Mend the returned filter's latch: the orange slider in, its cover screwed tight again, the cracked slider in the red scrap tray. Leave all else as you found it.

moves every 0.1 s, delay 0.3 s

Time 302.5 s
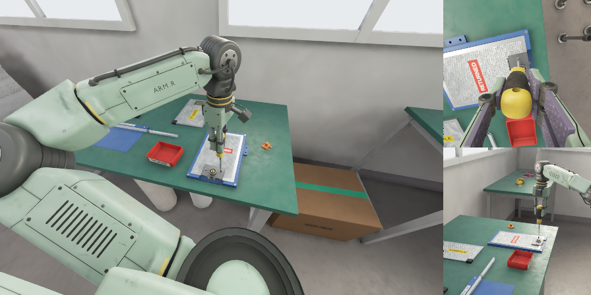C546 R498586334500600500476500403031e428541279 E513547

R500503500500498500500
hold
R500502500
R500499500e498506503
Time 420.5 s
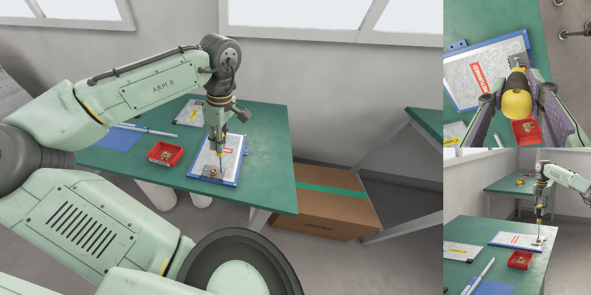C546 R498584334500600500468500405031e428541280 E513547

R500499500500500500500
hold
R499500500
R499501500
R500503500
R500505500500504500500
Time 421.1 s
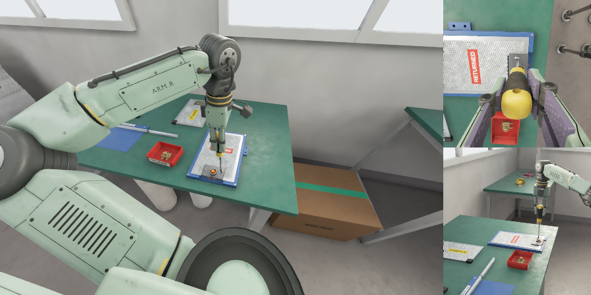C546 R498584334500600500477500403031e427542280 E513547

R501504500500523500500
R502503501500544500500e498522515
R503503502499554500500e499513510
R503503501499557499500e500504503
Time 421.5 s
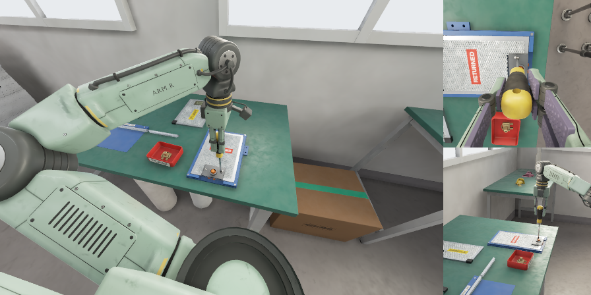C546 R498586334500600500470500405031e427545282 E513547

R504503500500557499500e500503502
R504503499500558499500e499503501
R504503499499557499500e499504502
R504503498499557498500e499507503
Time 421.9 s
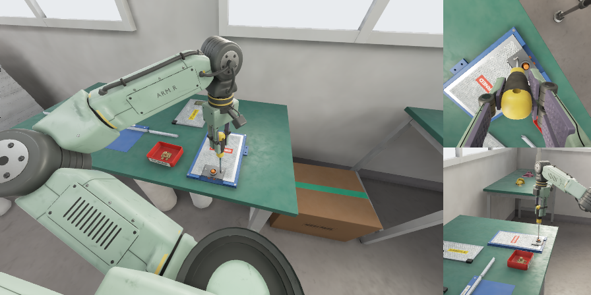C546 R499585334499600500411499455031e427548285 E513547

R503503497499556498500e498504499
R502503497499557498500e498501497
R502503497499558498500e498505499
R502503497499557499500e498505500
